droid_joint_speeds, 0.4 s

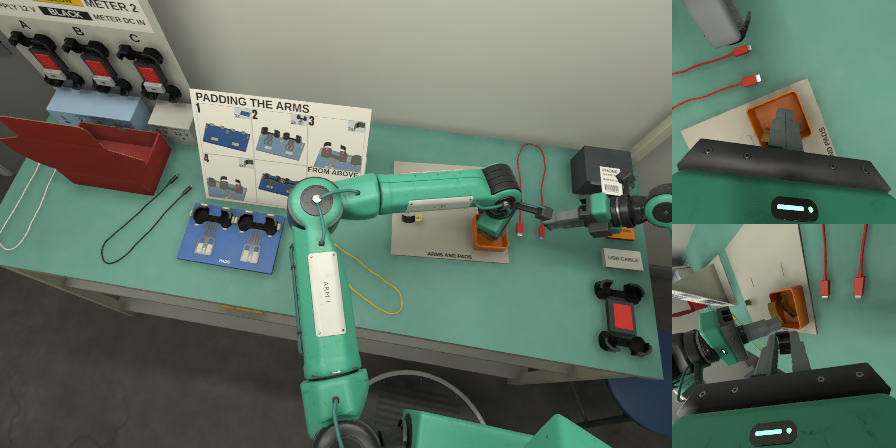R joints 83 49 -76 100 116 -65 46, 600 -127 141, 0 71 -71, 0 -71 -71, 17. L joints 99 22 -99 94 -75 64 -48, 585 -35 81, -1 -36 -93, -89 42 -15, 0. Torso joints 552. Base. Camera 145 271 996, 38 9 -92, 20 -98 -1

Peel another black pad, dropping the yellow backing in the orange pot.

[0.00, 0.00, 0.00, 0.00, 0.00, 0.00, 0.00, 0.86, -0.03, -0.02, -0.10, 0.00, -0.05, -0.07, 0.02, 0.87, 0.002, 0.000, 0.000, 0.000]
